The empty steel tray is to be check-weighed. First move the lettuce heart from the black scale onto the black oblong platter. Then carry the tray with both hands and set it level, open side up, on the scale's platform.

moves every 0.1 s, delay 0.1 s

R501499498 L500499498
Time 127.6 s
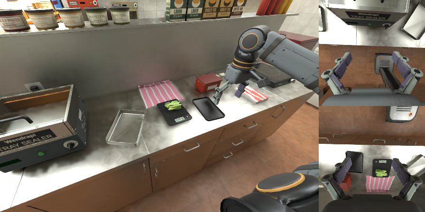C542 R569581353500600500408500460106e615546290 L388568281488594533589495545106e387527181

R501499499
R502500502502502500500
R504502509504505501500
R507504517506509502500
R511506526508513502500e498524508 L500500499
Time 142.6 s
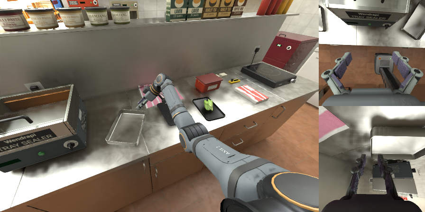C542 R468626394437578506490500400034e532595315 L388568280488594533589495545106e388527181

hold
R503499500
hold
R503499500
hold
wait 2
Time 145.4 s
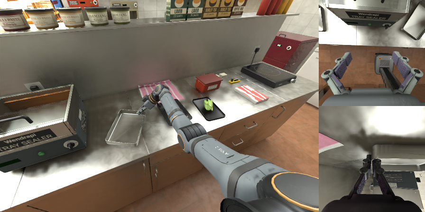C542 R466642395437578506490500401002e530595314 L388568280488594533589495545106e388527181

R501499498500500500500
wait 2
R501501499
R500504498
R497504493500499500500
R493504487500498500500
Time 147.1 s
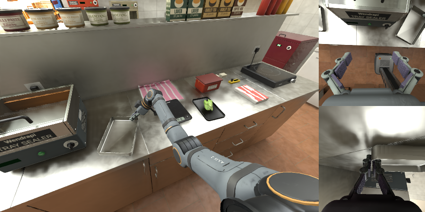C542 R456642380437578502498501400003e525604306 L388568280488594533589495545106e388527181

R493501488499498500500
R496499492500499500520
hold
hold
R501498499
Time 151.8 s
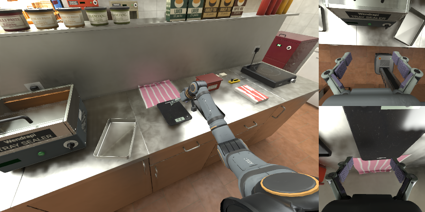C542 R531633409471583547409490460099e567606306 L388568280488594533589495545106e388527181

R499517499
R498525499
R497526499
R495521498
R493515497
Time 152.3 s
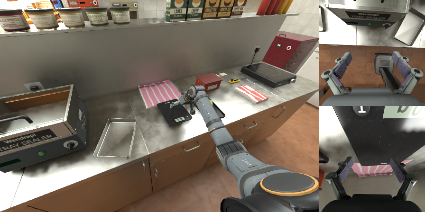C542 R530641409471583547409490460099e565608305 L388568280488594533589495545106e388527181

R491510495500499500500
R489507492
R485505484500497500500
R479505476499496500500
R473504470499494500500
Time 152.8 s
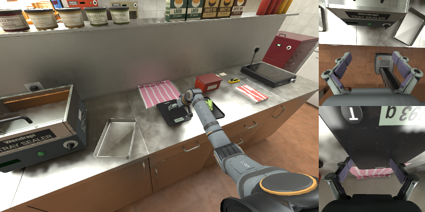C542 R525644406469583547410490458100e564610302 L388568280488594533589495545106e387527181

R471503469499493499500
R469503471500491499500
R469503472500491499500
R468502473500491499500
R467502473499491499500
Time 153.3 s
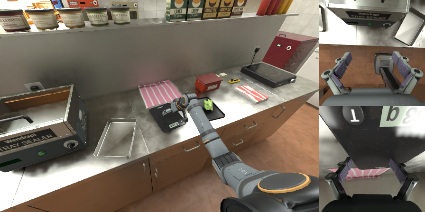C542 R514643395465583544414490450100e561615296 L388568281488594533589495545106e387527181

R466502473499490499500
R467502474499491499500
R472502478500492500500
R479502483500494500500
R488502490
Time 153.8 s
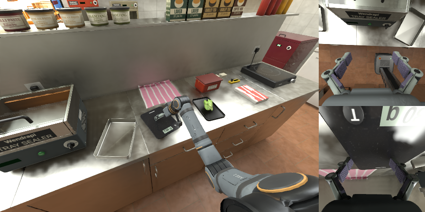C542 R502643386461583539420490441099e555619292 L388568281488594533589495545106e388527181

hold
hold
hold
hold
R500495497500499499505
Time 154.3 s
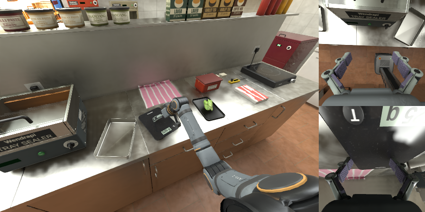C542 R501643385460583539421490440099e554619291 L388568281488594533589495545106e387527181

R501486496500499499506
R504474494
R505464493500499500500
R500460492500496500500
R491463492501491501491 L502499498500500500488
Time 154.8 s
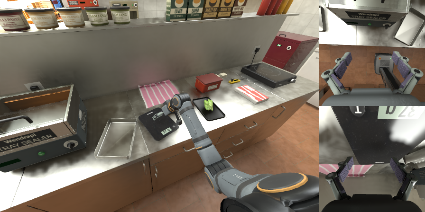C542 R502634383460583538422491438101e556618293 L388568280488594533589495545106e388527181

R478473494502486501500
R468485494503481501474 L500500499500500500476
R462493495503479501500
R460496495503477501472 L500499499500500500477
R460496496503477502500 L501499498
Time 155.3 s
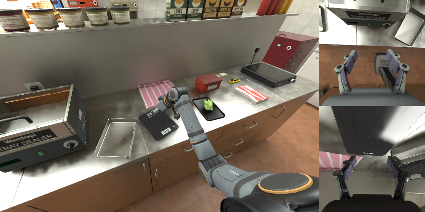C542 R490628381451582530439492421071e548616297 L388568281488594533589495545077e388527181

R460496495504477502489 L502499498500500500481
R461497495504478502500
R460497495504478502485 L501499499501500500481
R460497495503478502500
R460497495503477502486 L500499498500500500482
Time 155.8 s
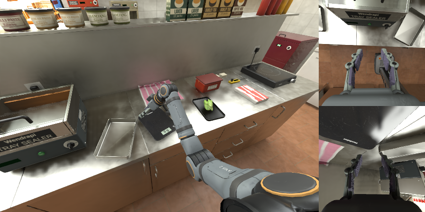C542 R474627379442579517467495406049e536612300 L388568281488594533589495545046e388527181

R462496495503478502500 L501500498
R464496495504479501491
R470497496503482501500
R475497497503485501500
R483498497502490501500 L501499498
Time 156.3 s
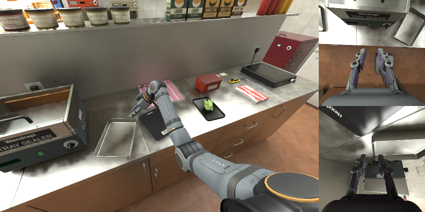C542 R460626377438578503494499400035e527605305 L388568280488594533589495545035e388526181

R490498498501494501500
hold
R499498499
hold
hold
hold
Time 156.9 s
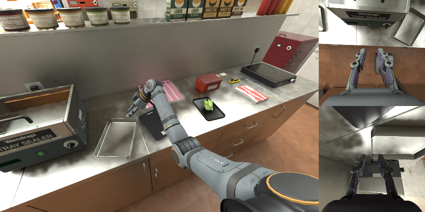C542 R457626377437578500500500400035e525603306 L388568280489594533589495545035e388527181

hold
R502499500 L502499497
hold
L503499497
L502499498
L502499498
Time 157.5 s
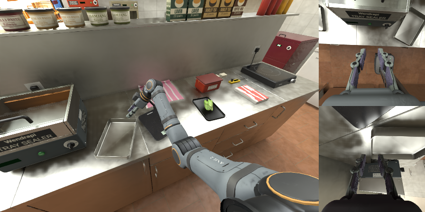C542 R457626377437578500500500400035e525603306 L388568280488594533589495545035e387528181

hold
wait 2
L501501499501499500500
L502505501501498499500
L503510504502496497500
L503515507502494495500
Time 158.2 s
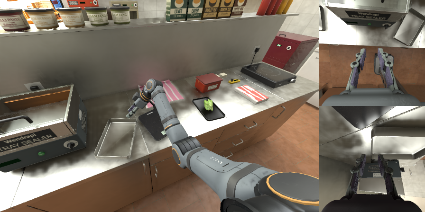C542 R457626377437578500500500400035e525603306 L389570281489593534588494547035e386531182

L505521510504491493500
L506526513505489492500
L509531516506486490500
L510534518506484488500e490540514
L514538520507481485500e492546515
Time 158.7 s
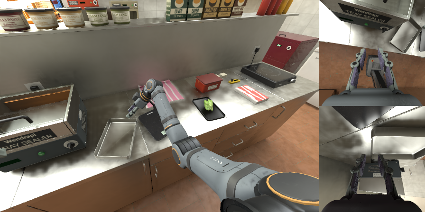C542 R457626377437578500500500400035e526603306 L391580287494592538578480559035e381546187

R502499499 L518539522508479483500e494558517
L522541523508476481500e498569517
L525541523509473479500e506575518
L528541523509471477500e514579517
L531540523509469474500
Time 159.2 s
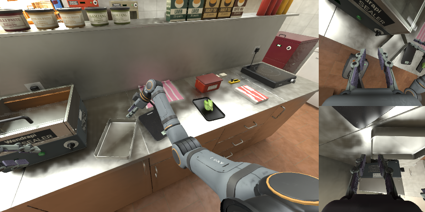C542 R457626377437578500500500400035e526603306 L398597297504587549546455577035e380572193

L534537522508467472500
L535534521508464470500
L535530519507463469500
L533526517506461467500
L531523514505461466500
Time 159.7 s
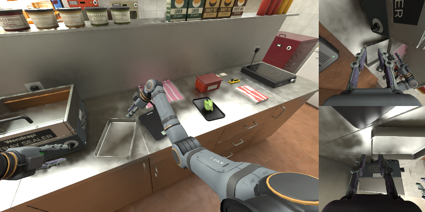C542 R457626377437578500500500400035e525603305 L411611306511578562485440578035e396603198

L529520511504461466500
L525518509503461466500
L522515507502462467500
L519513504502463468500
L516511502501465470500
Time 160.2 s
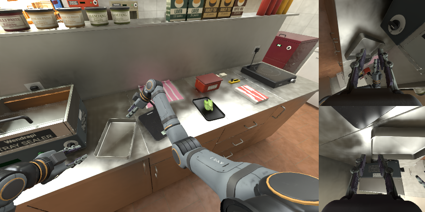C542 R457626377437578500500500400035e525603306 L421619310509569572424458550035e422622201

L513510500500468473500
R501499499 L510508498500471475500
L507508497499474478500
L505507496499478481500
L504505497499482485500
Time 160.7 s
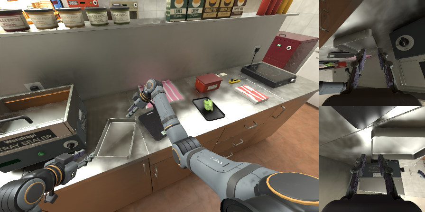C542 R457626377437578500500500400035e525603306 L424623310503567574401489513035e444628202

L503504497499487489500
L503502498500491493500
L502501498500495496500
hold
hold
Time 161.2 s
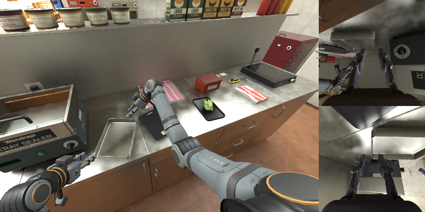C542 R457626377437578500500500400035e525603306 L425624310500567574400500500035e452628203

L500499499
hold
hold
L497501511
L495504523
L492508536
